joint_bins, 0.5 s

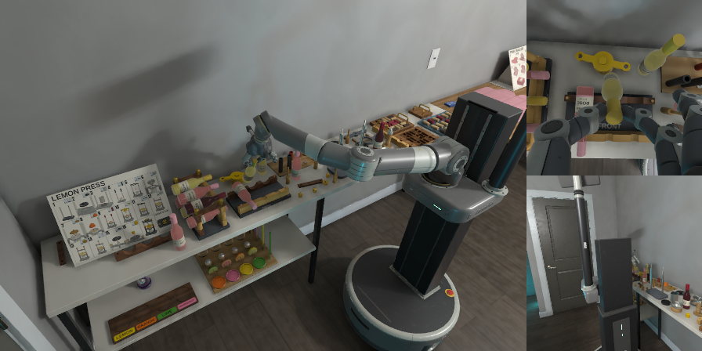R joints 6 82 -92 63 48 87 86, 605 -544 1004, -3 -41 -91, -100 0 3, 16, tips 0 -22 174, 30 94 177, 0 18 176, -30 94 176. Torso joints 776. Base. Camera 1191 566 1906, -39 -68 -62, -86 50 -1

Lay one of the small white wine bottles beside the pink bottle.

92 136 131 169 138 114 130 2 128 128 128 128 128 128 128 128 128 128 128 128 127 128 128 128
